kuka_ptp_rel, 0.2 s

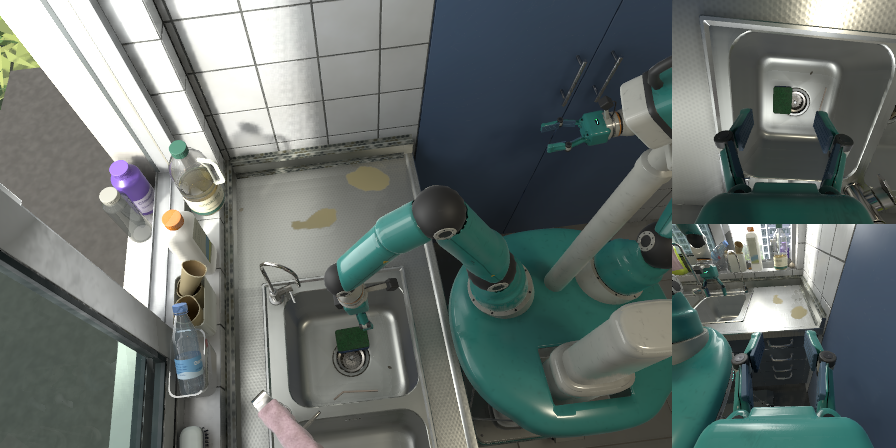R joints 9 21 130 69 65 -149, 390 -39 1047, 5 98 -21, 100 -5 0, 52. L joints 93 1 126 1 45 -1, 47 489 898, 1 -21 -98, -100 -4 0, 77. Torso joints 528. Camera -352 531 2125, 47 0 -88, -11 -99 -6

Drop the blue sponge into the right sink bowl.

END
